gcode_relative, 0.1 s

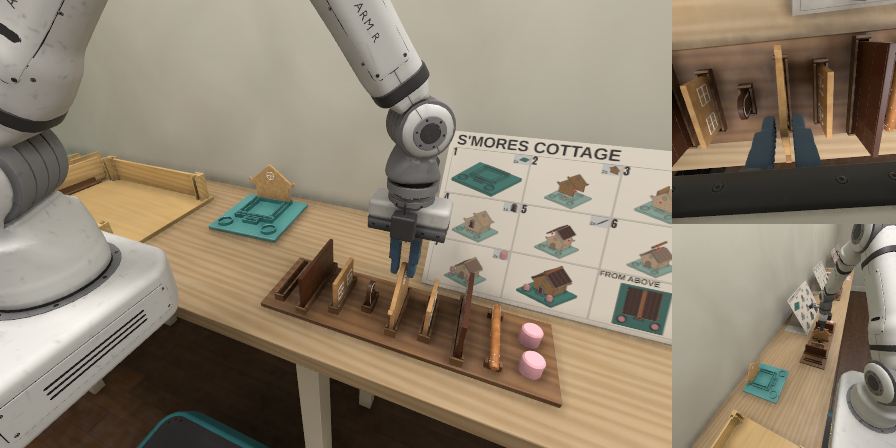R 316 -431 112, 0 -1 -100, -1 -100 1, 15. Camera -109 -502 448, 78 35 -52, 40 -92 -1

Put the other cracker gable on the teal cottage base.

G91 G1 X0.1 Y0.4 Z-0.3 A0.0 B0.0 C0.0 S12.4
